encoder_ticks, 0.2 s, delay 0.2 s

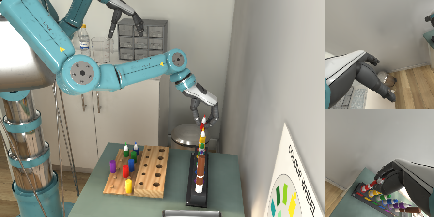R joints 29 20 -23 74 0 -69 52, 553 -318 140, -1 0 -100, 84 -54 -1, 9, tips 14 36 124, 24 61 125, 6 59 125. L joints 23 -4 -32 126 -13 -115 25, 404 71 340, 0 0 -100, -100 0 0, 96, tips 15 12 123, 21 -106 124, 4 -106 125. Torso joints 469. Base. Camera 135 -1096 630, 30 84 -45, 94 -33 2
2375,2279,1788,2895,2044,1257,2637,9,14,36,124,24,61,125,6,59,125,2313,1998,1684,3487,1899,743,2329,96,15,12,123,21,-106,124,4,-106,125,469,0,0,2048

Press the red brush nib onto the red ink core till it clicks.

2371,2279,1786,2893,2036,1270,2641,0,18,54,117,22,50,121,5,51,121,2313,1998,1684,3487,1899,743,2329,96,15,12,123,21,-106,124,4,-106,125,469,0,0,2048
